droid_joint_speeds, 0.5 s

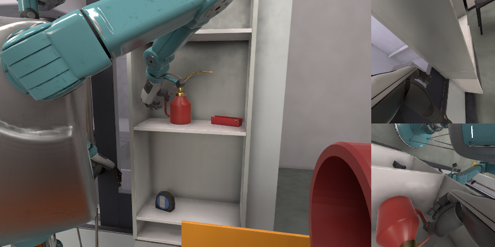R joints 124 13 -115 112 81 -21 -69, 434 111 411, 76 52 -39, -63 48 -61, 19, tips 16 30 124, 21 65 126, 4 63 125. L joints -33 25 -3 133 7 -63 21, 255 269 71, -10 0 -99, -99 0 10, 96, tips 15 12 123, 21 -106 124, 4 -106 125. Torso joints 387. Camera -2 -686 514, 55 81 -20, 83 -56 1

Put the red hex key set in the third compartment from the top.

[0.02, 0.07, 0.02, 0.13, -0.13, -0.04, 0.13, 0.80, 0.000, 0.000, 0.000, 0.000, 0.000, 0.000, 0.000, 0.000, 0.000, 0.00, 0.00, 0.00, 0.00, 0.00, 0.00, 0.00, 0.00, 0.000, 0.000, 0.000, 0.000, 0.000, 0.000, 0.000, 0.000, 0.000, 0.000]
